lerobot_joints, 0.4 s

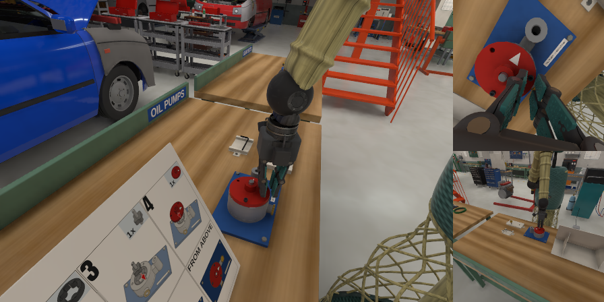R joints 146 -13 16 125 5 -19 97, 566 -35 95, 0 0 -100, -99 -16 0, 16. Torso joints 674. Base. Camera 633 423 477, 8 -83 -55, -99 -14 8
{"j1.pos": 145.8, "j2.pos": -13.2, "j3.pos": 16.1, "j4.pos": 124.6, "j5.pos": 5.1, "j6.pos": -18.9, "j7.pos": 96.6, "grip.pos": 14, "t1.pos": 673.9, "forward.pos": 0.0, "left.pos": 0.0, "turn_left.pos": 0.0}

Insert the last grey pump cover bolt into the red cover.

{"j1.pos": 150.1, "j2.pos": -5.8, "j3.pos": 14.3, "j4.pos": 129.0, "j5.pos": -5.6, "j6.pos": -20.6, "j7.pos": 82.0, "grip.pos": 25, "t1.pos": 673.7, "forward.pos": 0.0, "left.pos": 0.0, "turn_left.pos": 0.0}
